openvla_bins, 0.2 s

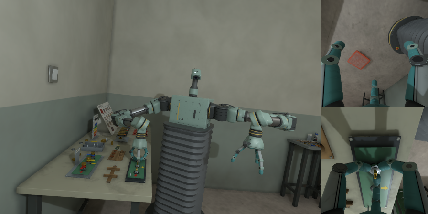R -141 336 1111, -11 99 11, 88 15 -44, 22, tips 0 -18 133, 20 7 133, -12 13 132. L 462 294 918, -12 99 11, -92 -15 36, 142, tips 0 82 147, 71 -41 147, -71 -41 147. Base. Camera 488, 11 -99 -11

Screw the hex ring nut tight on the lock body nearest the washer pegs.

128 128 128 128 128 128 12 128 113 141 153 135 150 114 145 145 128 128 128 128 128 128 255 128 128 128 128 128 128 128 128 128 128 128 128
